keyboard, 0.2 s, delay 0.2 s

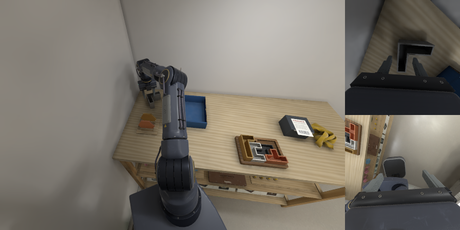R 470 306 -111, 0 100 0, 36 0 -93, 110. L -162 630 705, 0 100 0, 94 0 35, 57. Base. Head 69 50. Camera 1569, 0 77 64, 100 0 0

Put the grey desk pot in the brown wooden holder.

L> f9 x8
